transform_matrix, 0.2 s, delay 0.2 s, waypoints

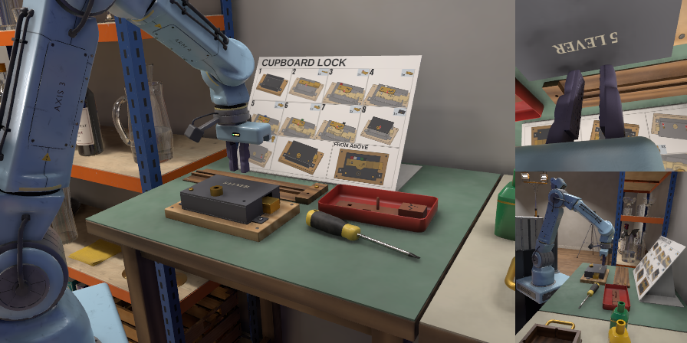R 458 144 92, 0 0 -100, -48 88 0, 17. Base. Camera 124 -684 375, 40 86 -32, 90 -44 -7
matrix: -0.876 -0.482 -0.001 0.458 -0.482 0.876 0.001 0.144 0.001 0.002 -1.000 0.092; gripper: 0.017
base: 0.000 0.000 0.000

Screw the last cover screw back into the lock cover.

matrix: -0.882 -0.471 0.003 0.515 -0.470 0.882 0.007 0.135 -0.006 0.004 -1.000 0.091
